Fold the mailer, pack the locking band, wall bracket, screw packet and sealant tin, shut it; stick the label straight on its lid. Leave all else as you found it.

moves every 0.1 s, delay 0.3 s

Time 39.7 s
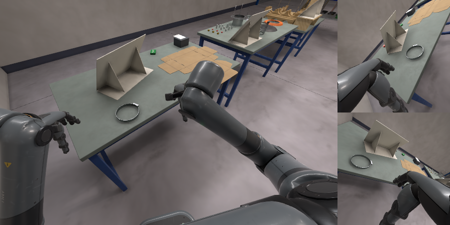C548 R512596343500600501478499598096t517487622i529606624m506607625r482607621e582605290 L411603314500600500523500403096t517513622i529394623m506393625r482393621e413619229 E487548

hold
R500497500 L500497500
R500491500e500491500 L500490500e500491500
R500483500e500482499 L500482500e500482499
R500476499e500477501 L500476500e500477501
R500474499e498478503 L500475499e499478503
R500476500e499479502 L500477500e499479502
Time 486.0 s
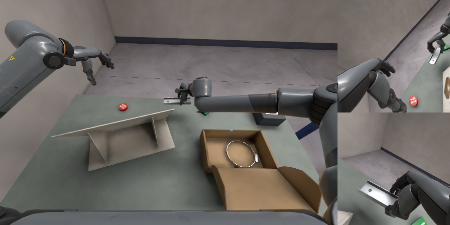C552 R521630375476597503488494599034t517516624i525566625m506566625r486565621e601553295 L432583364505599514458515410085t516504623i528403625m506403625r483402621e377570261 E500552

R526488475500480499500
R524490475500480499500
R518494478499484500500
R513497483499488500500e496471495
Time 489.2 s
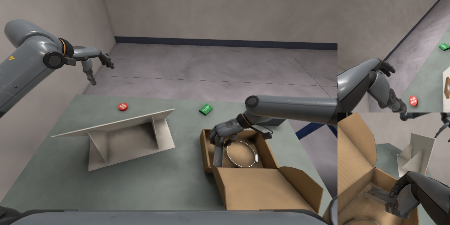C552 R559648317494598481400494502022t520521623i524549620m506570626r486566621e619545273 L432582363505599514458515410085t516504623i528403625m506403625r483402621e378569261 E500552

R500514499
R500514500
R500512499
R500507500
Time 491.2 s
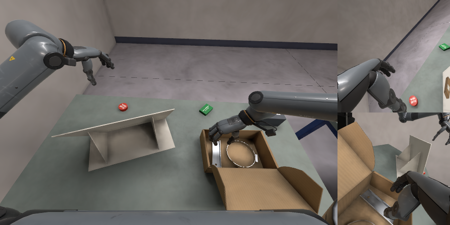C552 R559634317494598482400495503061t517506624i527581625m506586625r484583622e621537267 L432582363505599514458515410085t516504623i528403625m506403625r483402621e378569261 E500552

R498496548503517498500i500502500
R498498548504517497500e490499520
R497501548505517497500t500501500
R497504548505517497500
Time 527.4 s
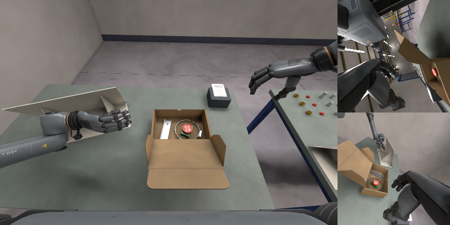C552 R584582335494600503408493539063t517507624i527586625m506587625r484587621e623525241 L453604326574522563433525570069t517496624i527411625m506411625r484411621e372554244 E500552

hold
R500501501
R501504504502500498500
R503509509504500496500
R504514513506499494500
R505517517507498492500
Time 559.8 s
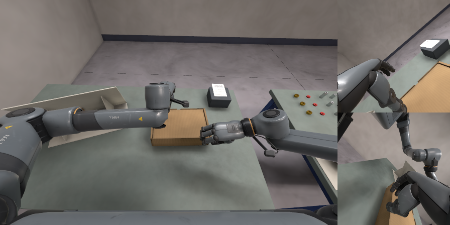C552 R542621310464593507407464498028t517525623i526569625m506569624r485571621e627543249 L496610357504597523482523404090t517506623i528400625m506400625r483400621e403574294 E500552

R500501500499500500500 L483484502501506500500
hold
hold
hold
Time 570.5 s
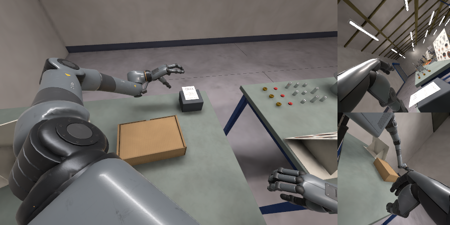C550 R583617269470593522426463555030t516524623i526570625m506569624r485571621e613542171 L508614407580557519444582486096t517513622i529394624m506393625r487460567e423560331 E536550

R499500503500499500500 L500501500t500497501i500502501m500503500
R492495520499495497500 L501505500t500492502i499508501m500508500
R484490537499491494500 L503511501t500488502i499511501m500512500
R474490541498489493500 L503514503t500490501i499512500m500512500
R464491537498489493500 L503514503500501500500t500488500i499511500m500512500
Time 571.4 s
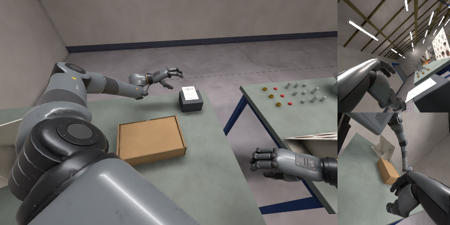C550 R570613287477596515413473542030t516524623i526570625m506569624r485571621e621553193 L509621407580557518444582487070t517497624i527411625m506410625r487460567e427566332 E536550

R449499516499488492500 L503510501t500491500i500505500m500510500
R451500517498488492500 L502510501t500491500i499506500m500505500
R452501522498488492500 L502510501t500498499m500502499
R455503526499487493500 L502509501t501486497i499511498m500509497r500500498
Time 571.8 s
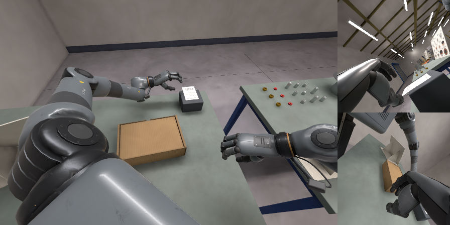C550 R548612295486599509405484526030t516524623i526570625m506569624r485571621e621555217 L511626408580557518444582487043t517485624i526426625m506425625r487460567e430570333 E536550

R455504528499487493500 L503508500t500497500i500501500m500501500r500499500
R455505529499488492500 L502506500t500490498i500504499m500504499r500500499
R456506528499488492500 L502505500t499503501i500496501m500496502r500500501
R456506528499488493500 L501505500m500498501
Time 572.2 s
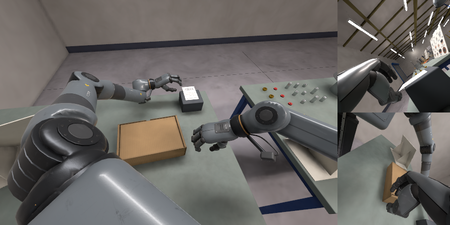C550 R528613305497600505400497507030t516524623i526570625m506569624r485571621e610554246 L512630408580557518444582487025t518475623i525434624m506433623r487460566e433573333 E536550

R455507528499488493500 L502505500
R459507526500489493500 L502505500
R474504516500493496500 Lt500501500i500499500
hold
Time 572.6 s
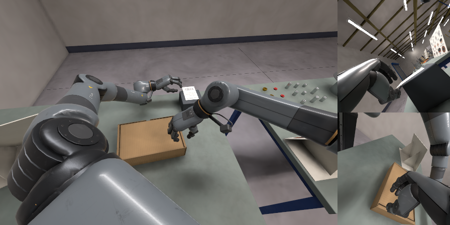C550 R509616318509600502401509489030t516524623i526570625m506569624r485571621e588553268 L512632408580557518444582487028t517475623i526431625m506431625r487460567e434575333 E536550

hold
hold
R501500500501500500500
R499500500
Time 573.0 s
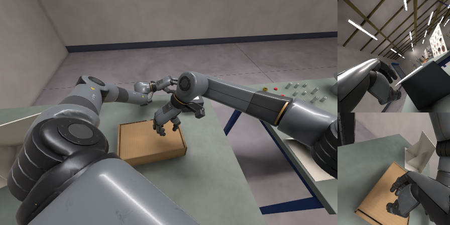C550 R500617324514599502403514480030t516524623i526570625m506569624r485571621e579554272 L513634408580557518444582487030t517476623i526430625m506430625r487460567e436576333 E536550

L498500501
L499500501
hold
hold
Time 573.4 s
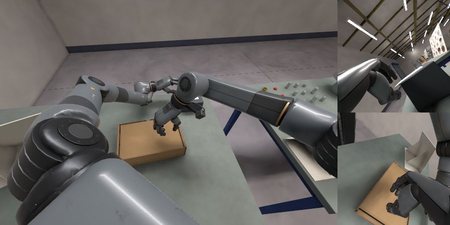C550 R500617324514599503403514480030t516524623i526570625m506569624r485571621e579553272 L513634408580557518444582487030t517476623i526430625m506430625r487460567e435576333 E536550

hold
L507503502
R500500500 L514505503500501501500
L516504503
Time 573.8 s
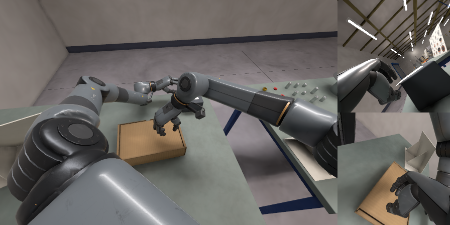C550 R500617324514599503403514480030t516524623i526570625m506569624r485571621e578553273 L512634409580557518444582487030t517476623i526430625m506430625r487460567e435576333 E536550

L514501503500500500500
L513501502
L512500502
L507499502
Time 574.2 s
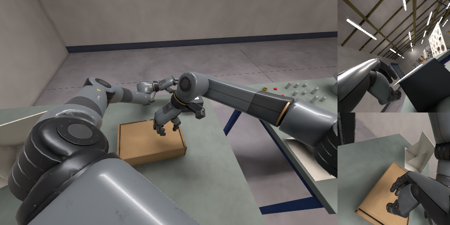C550 R500617324514599503403514480030t516524623i526570625m506569624r485571621e578553272 L518635410580558518444582487030t517476623i526430625m506430625r487460567e441579334 E536550

L502499501
hold
hold
hold
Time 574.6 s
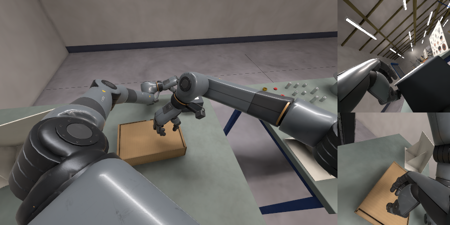C550 R500617324514599503403514480030t516524623i526570625m506569624r485571621e578553273 L522635411580558518444582487030t517476623i526430625m506430625r487460567e444580334 E536550

hold
L501500499
hold
hold
hold
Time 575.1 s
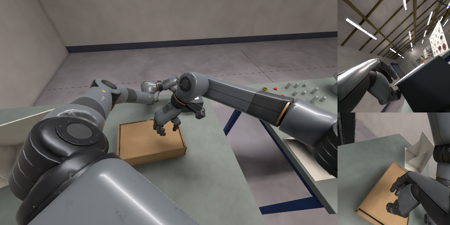C550 R500617324514599503403514480030t516524623i526570625m506569624r485571621e578553273 L522635411580557518444582487030t517476623i526430625m506430625r487460567e444580334 E536550

Lt500495500i499506500m500505500
hold
Li499506500m500505500
Lt500497500i499506500m500505500
Lt500497500i499506500m500505500
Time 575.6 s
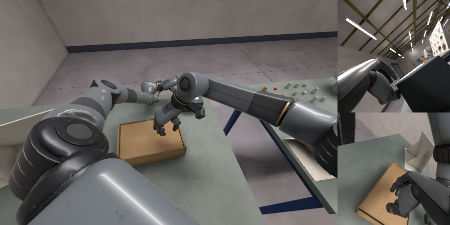C550 R500617324514599503403514480030t516524623i526570625m506569624r485571621e578553273 L522635411580557518444582487023t517473623i525434625m506434625r487460567e444580334 E536550

Lt500497500i499506500m500505500
Lt500496500i499507500m500505500
Lt500496500i500502499m500505500
Lt500496500i500501499m500506500
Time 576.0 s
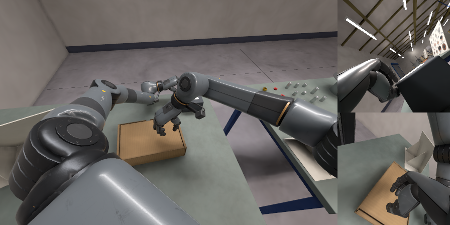C550 R500617324514599503403514480030t516524623i526570625m506569624r485571621e578553273 L522635411580557518444582487013t517469623i525441625m506440625r487460567e444580334 E536550

Lt501500500i500504499m500501499
Lt501497499i499506499m500503498r500500499
Lt501494498i499507498m500504497r500500497
Li500505498
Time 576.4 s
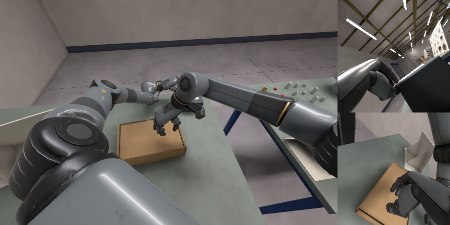C550 R500617324514599503403514480030t516524623i526570625m506569624r485571621e578553273 L522635411580557518444582487008t517467624i524443625m506443625r487460567e444580334 E536550

Lt501496499i500505499r500500497
Lr500500497
Lr500500497
Li500505498r500500497
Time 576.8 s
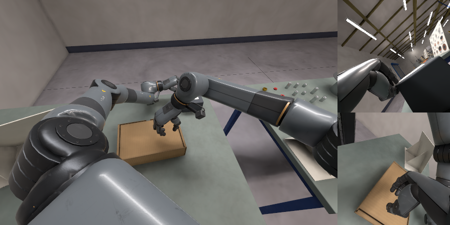C550 R500617324514599503403514480030t516524623i526570625m506569624r485571621e578553273 L522635411580557518444582488004t516465623i524444625m506444624r487460564e444580334 E536550

hold
Lm500502499r500499498
hold
hold
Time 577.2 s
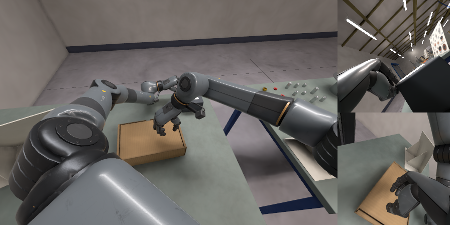C550 R500617324514599503403514480030t516524623i526570625m506569624r485571621e578553273 L522635411580557518444582488004t516465623i524445625m506444624r487459560e444580334 E536550

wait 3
L500499500
L500494500
L500486499
L499478499i500503499m500501500r500499499e486479504
L497473499t500497499i500502499m500501500
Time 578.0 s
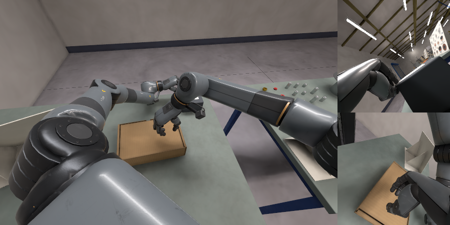C550 R500617324514599503403514480030t516524623i526570625m506569624r485571621e578553273 L522634411580557518444582487004t516465623i524445625m506445624r487459559e443579334 E536550

L496470499
L497477499t500499500i500501500
L498489500r500501501
Lr500501502
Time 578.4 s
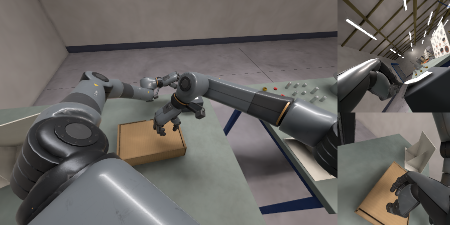C550 R500617324514599503403514480030t516524623i526570625m506569624r485571621e578553273 L521625411580557518444582487000t517463622i524449624m506446623r487458558e435570335 E536550

L501500500t499500500
hold
Lr500500501
L499498499t500499500
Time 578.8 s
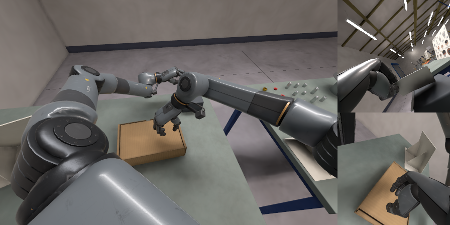C550 R500617324514599503403514480030t516524623i526570625m506569624r485571621e578553273 L521620410580558518444582487000t517463623i524449624m506446623r487459559e434568335 E536550

L494486496r500500501
L486474494500498500500
L474474492500491500500
L465480491499485500500
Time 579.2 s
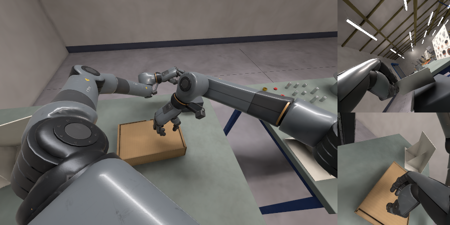C550 R500617324514599503403514480030t516524623i526570625m506569624r485571621e578553272 L520619410580557518444582487000t516463623i524449624m506446623r487459560e432566335 E536550

L459485486499483499500
L457489480499483499500
L460495473499486500500i500501500
L462498467499488500500t501498499i500502500m500501500
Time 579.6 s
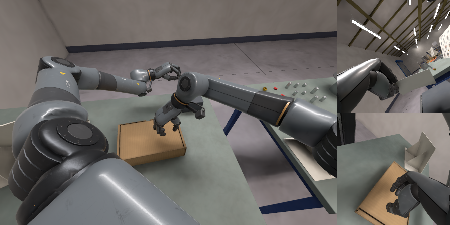C550 R500617324514599503403514480030t516524623i526570625m506569624r485571621e579553273 L508609407576557530447582478000t517463623i524449624m506446623r487459561e415553326 E536550

L464501462499491500500t501497499r500500499
L467504459499495500500t501496499m500502500
L472506456i500502499r500499498
L476507454499501499500t500496499i500503499
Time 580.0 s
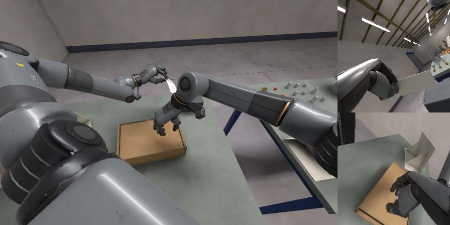C550 R500617324514599503403514480030t516524623i526570625m506569624r485571621e578553273 L490607394568558545453582466000t517463623i524449624m506446623r487459561e405537315 E536550

L480508453499504499500
L483508451499507499500r500500499
L487507450499509498500
L490506451499511498500
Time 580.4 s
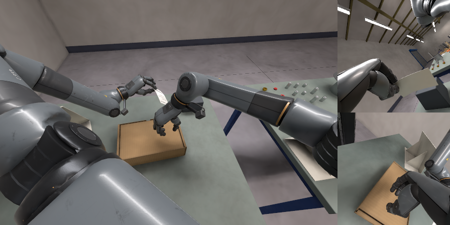C550 R500617324514599503403514480030t516524623i526570625m506569624r485571621e578553273 L478610375567558546454581464000t517463623i524449624m506447624r487458559e403528308 E536550

L494505454499512499500
L497503458499513499500m500502499e498497495
L500501463499513499500
L502499469499512499500
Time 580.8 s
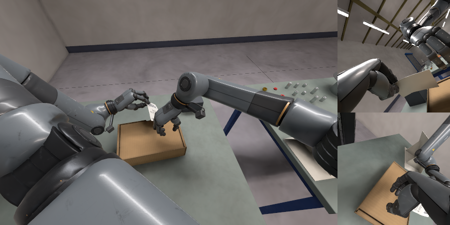C550 R500617324514599503403514480030t516524623i526570625m506569624r485571621e578553273 L473613353573558536450581469000t517463623i524450624m506447624r487458558e404524306 E536550

L501500481499508499500
hold
L500501499m500501500
Lt500498499i500502499r500500501
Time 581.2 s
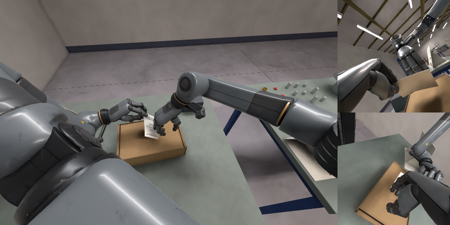C550 R500617324514599503403514480030t516524623i526570625m506569624r485571621e578553273 L473613338578558523446581477000t517463623i524450624m506448624r487458558e403522304 E536550

L500501500499500500500
L500506500495498499500
L500512500492495498500t501497500r500501501
L499515500494496499500
